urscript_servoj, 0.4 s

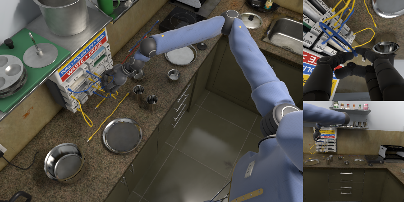R joints 98 64 -98 108 -46 -16 2, 911 -356 382, 67 23 -70, -51 83 -23, 0, tips 0 -10 170, 15 13 178, -15 -25 119. Torso joints 858. Base. Camera 414 370 1502, 17 -53 -83, -95 -30 0
servoj([1.7085, 1.1084, -1.7142, 1.8897, -0.8057, -0.2841, 0.0393])
rq_move(255)
set_thumb([0.000, -0.010, 0.170])
set_index([0.015, 0.013, 0.178])
set_middle([-0.015, -0.025, 0.119])
set_torso([0.858])
set_base([0.000, 0.000, 0.0000])

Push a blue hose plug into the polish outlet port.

servoj([1.5949, 1.1895, -1.6367, 1.8400, -0.6489, -0.1557, 0.3593])
set_thumb([0.000, -0.002, 0.166])
set_index([0.015, -0.004, 0.170])
set_torso([0.864])
set_base([0.000, 0.000, -0.0001])
